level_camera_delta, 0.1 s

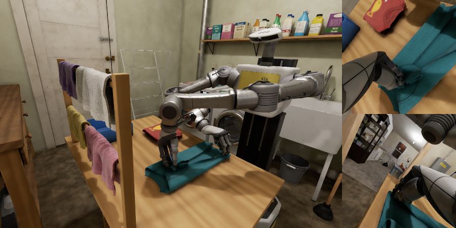R 277 422 667, 36 84 -41, 55 -54 -63, 0, tips 17 42 135, 26 55 136, 7 54 135, -11 51 132. L 26 411 550, 22 87 -45, 38 -50 -78, 0, tips 17 -41 135, 25 -54 136, 7 -53 137, -11 -52 132. Base. Camera 1252, 1 34 94, 100 -4 0

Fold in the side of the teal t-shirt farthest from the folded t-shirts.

R499500500502500502501t499500498i499509501m500512500r500516501 L499501501t499500498i500490500m499487499r500483501 B500500500
